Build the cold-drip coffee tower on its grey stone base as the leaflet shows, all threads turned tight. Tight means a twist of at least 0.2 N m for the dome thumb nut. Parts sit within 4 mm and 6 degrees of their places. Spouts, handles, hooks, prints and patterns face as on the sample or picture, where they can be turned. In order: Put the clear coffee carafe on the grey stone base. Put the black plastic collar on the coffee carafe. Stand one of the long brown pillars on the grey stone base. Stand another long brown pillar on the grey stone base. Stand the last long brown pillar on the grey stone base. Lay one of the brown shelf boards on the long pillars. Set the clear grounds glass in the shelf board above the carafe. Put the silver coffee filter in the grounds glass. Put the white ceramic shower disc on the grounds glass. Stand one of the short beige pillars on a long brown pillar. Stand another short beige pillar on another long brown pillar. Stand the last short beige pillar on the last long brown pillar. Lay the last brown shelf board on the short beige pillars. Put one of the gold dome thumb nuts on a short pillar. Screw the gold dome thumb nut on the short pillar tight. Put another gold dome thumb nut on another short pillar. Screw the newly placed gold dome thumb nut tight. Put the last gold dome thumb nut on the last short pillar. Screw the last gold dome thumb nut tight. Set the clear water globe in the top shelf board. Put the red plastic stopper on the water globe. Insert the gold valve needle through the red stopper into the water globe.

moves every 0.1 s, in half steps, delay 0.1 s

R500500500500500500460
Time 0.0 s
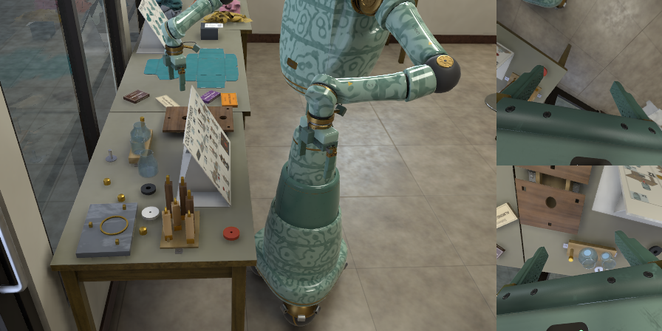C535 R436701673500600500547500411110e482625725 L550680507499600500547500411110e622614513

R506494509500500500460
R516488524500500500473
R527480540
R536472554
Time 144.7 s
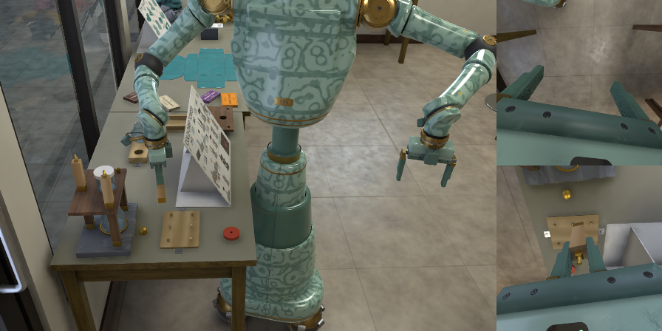C535 R436714535500600499479500598023e424652606 L627692506500600499598500479110e670618561

R429426532502512499500
R429426532500512500500
R429428532500510500500
R432434530502508499500
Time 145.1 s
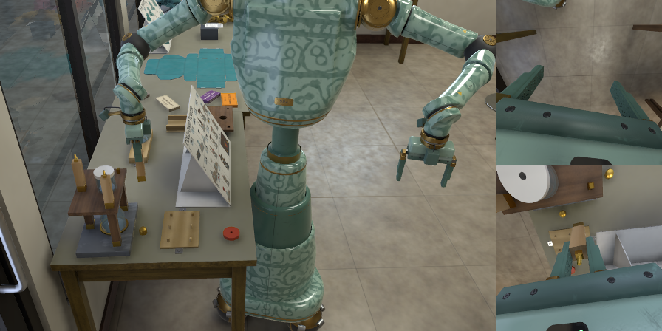C535 R421698542500600500487500599023e413638614 L627692506500600499598500479110e670618561

R441454525502508499500e481456524
R454478520
R473504513501502502500
R489520506
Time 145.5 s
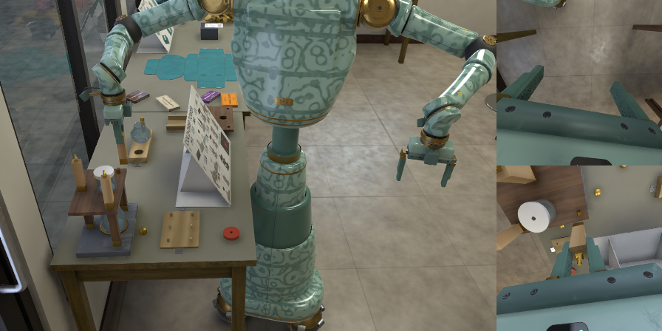C535 R408688548500600500492500600023e408628620 L627692506500600499598500479110e670618561

R498516501500502500500
R498506501
hold
hold
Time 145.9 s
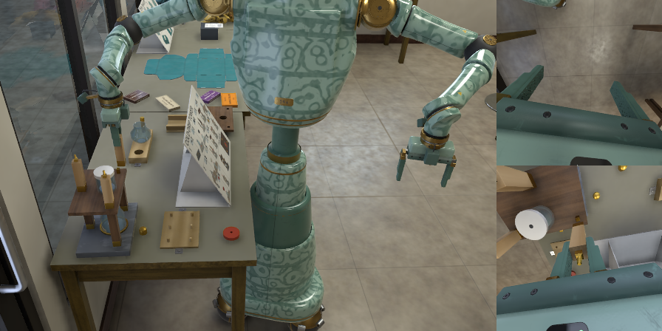C535 R407691548500600501493499600023e409629620 L627692506500600499598500479110e670618561

hold
R497500499
R493502499
R491504500
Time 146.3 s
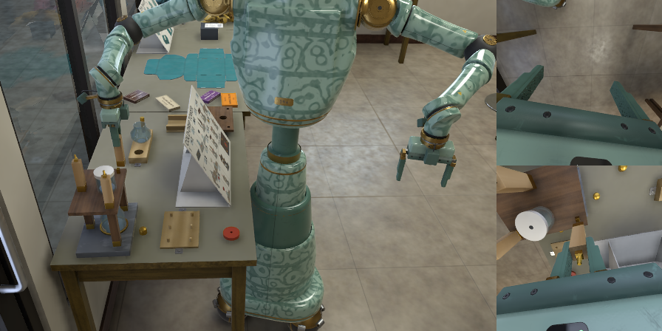C535 R406692548500600501493499600023e409629620 L627692506500600499598500479110e670618561

R490504499
R492504498498498501500
R493506499
R493506499
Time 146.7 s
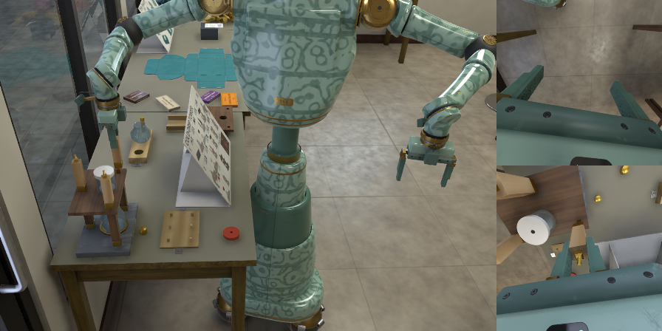C535 R404693548500600500492500600023e409630620 L627692506500600499598500479110e670618561

R494508501
R498508501
R500510500
R500510500
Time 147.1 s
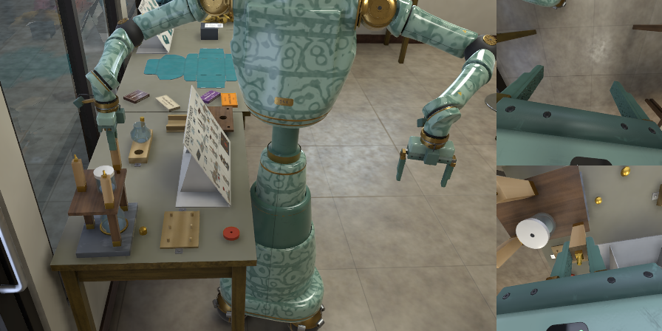C535 R403695548500600500492500600023e409631619 L627692506500600499598500479110e670618561

R500510500
R500512500500498500500
R500514500500494500500
R500516500500494500500
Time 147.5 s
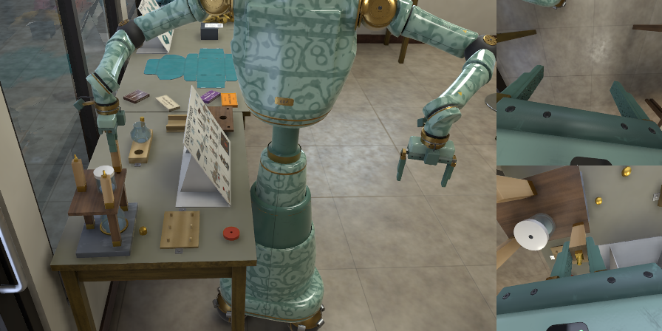C535 R403696548499600500490500600023e410632619 L627692506500600499598500479110e670618561

R501518502500496500500
R501520502500496500500
R500520500
R500520500
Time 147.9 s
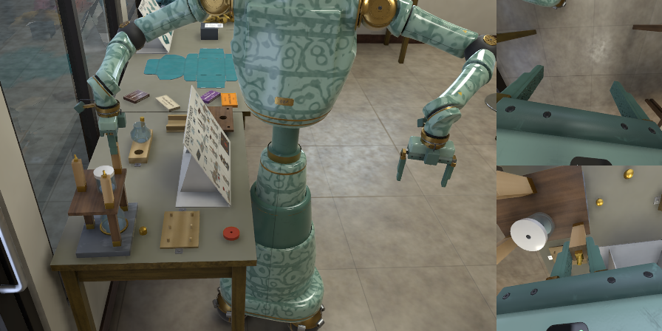C535 R403699548499600500488500599023e411633619 L627692506500600499598500479110e670618561

R501518502
R501518502
hold
R498500501
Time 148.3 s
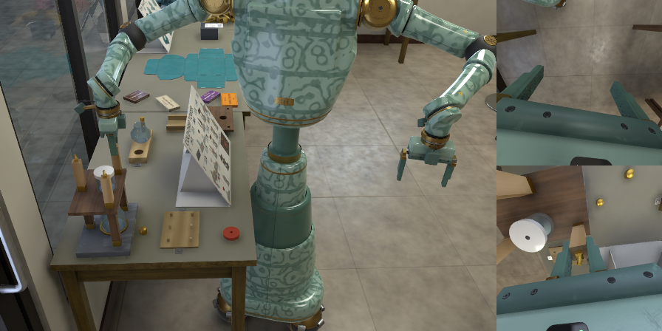C535 R403699548499600500488500599023e411634619 L627692506500600499598500479110e670618561

hold
hold
hold
hold
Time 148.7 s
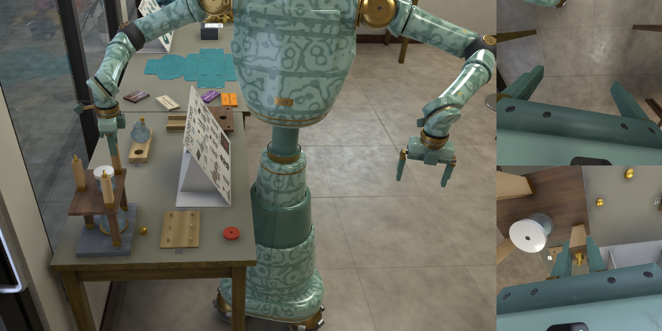C535 R403699548500600500488500599023e411633619 L627692506500600499598500479110e670618561

hold
R500502500500500500519
hold
hold
